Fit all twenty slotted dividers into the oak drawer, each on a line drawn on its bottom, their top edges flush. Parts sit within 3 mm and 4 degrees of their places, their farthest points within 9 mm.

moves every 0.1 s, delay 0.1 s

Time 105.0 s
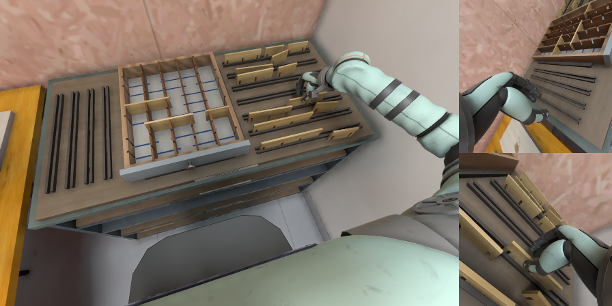C564 R565627370499600500471500596015t512525604i518553605m503552606e616578288 L384589291500600500484500401025t513480604i518442605m503442605e377513202

R501503499t500503500i500495500m500494500
R500501499t500503500i500495500m500494500
Rt500504500i500495500m500495499
R500499499t500499500i500495500m500498499
Rt501507498i499496498m501497498
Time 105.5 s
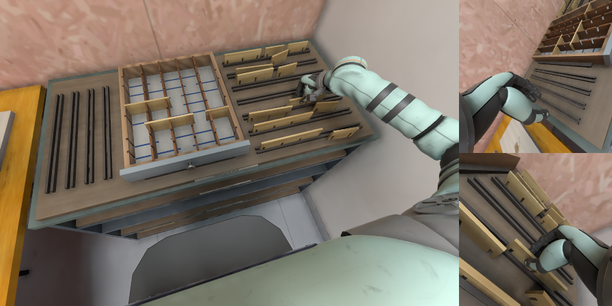C564 R565629370499600500471500596004t513529605i518545606m503544606e616579288 L384589291500600500484500401025t513480604i518442605m503442605e377513202

Rt502514495i499493496m501495497
Rt502520493i499491495m501494497
Rt502518493
Rt503517493i499490495m500493496
hold
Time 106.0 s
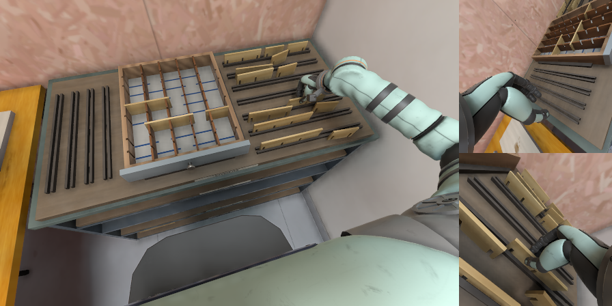C564 R565629370499600500471500596001t513530604i517544605m504544605e616579288 L384589291500600500484500401025t513480604i518442605m503442605e377513202

hold
Rm501493497
hold
Rt502517494
hold
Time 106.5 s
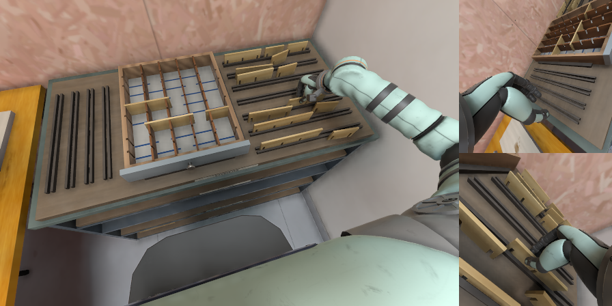C564 R565629370499600500471500596001t513531604i516544604m504544605e616579288 L384589291500600500484500401025t513480604i518442605m503442605e377513202

hold
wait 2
R500494499500499500500
R500488499500498500500
R501480499500497500500
R501472499500497500500
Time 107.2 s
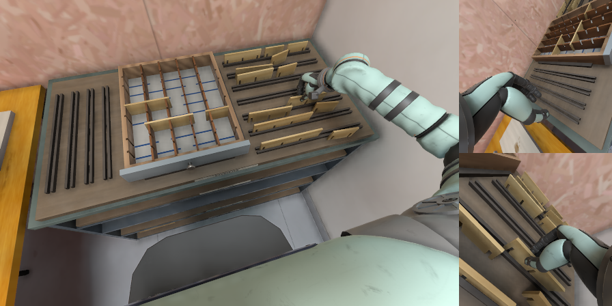C564 R565626370500600500469500595001t513531604i516544604m504544606e616578288 L384589291500600500484500401025t513480604i518442605m503442605e377513202

R500465499
R497462498
R487466492
R475472487501500500500
R463481481
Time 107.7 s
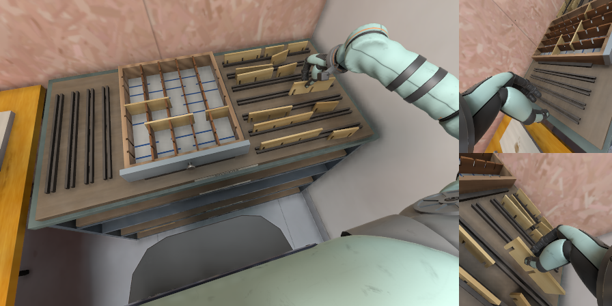C564 R561609368500600500467500595001t513531604i516544605m504544605e619568291 L384589291500600500484500401025t513480604i518442605m503442605e377513202

R454488476
R450493474501500500500
R449497474
R449499474501499501500
R450500474
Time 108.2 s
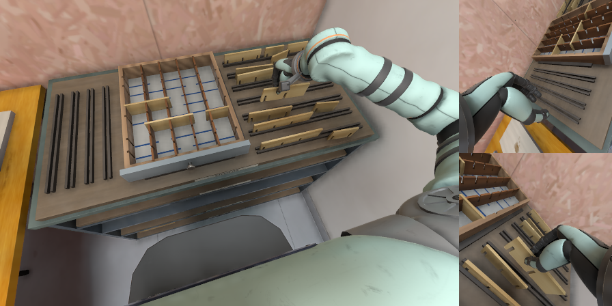C564 R536605355500600502467498595001t513531604i516544605m504544605e612571299 L384589291500600500484500401025t513480604i518442605m503442605e377513202

R450500473501500500500e462522521
R450500474
R449501474501500501500
R450502474
R453503475
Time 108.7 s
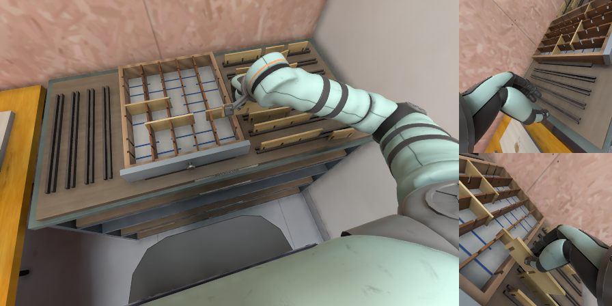C564 R505606340500600504467496594001t513531604i516544605m504544605e585584312 L384589291500600500484500401025t513480604i518442605m503442605e378513202

R458505477
R467506482501500500500
R476508486
R486508492
R496507497
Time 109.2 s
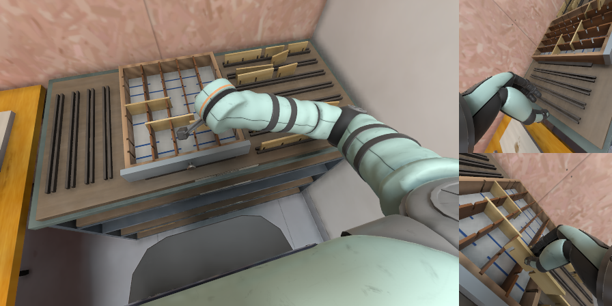C564 R488610331500600505467495594001t513531604i516544605m504544605e569589314 L384589291501600500484500401025t513480604i518442605m503442605e378513202

R500504499
R501500499
hold
hold
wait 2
R503499500
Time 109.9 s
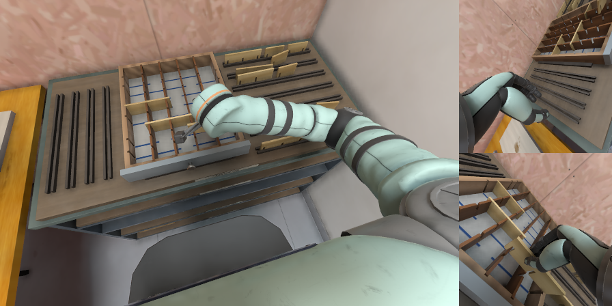C564 R487612331500600505467495594001t513531604i516544605m504544605e567590313 L384589291501600500484500401025t513480604i518442605m503442605e378513202

hold
R502498499
hold
hold
hold
R500503500498498498500
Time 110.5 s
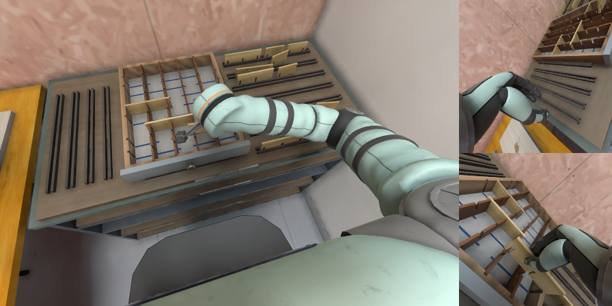C564 R488612331500600505467495594001t513531604i516544605m504544605e568590313 L384589291501600500484500401025t513480604i518442605m503442605e378513202

R500507500496497497500
R500506500496497497500
R500503499497498498500
R500502499
R501502500
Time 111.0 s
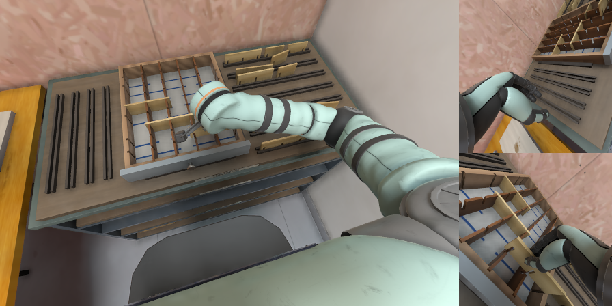C564 R487615331504600500463502593001t513531604i516544605m504544605e567590313 L384589291501600500484500401025t513480604i518442605m503442605e378513202

R502502500
R503502499
R502501499
hold
hold
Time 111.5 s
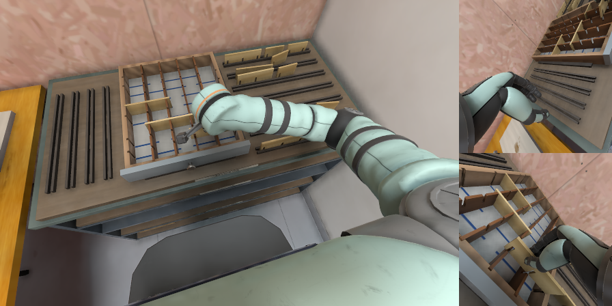C564 R488617331504600500463502593001t514531604i516544605m504544605e568590313 L384589291500600500484500401025t513480604i518442605m503442605e378513202

hold
R502501500
R502504500
R502508500
R501510499
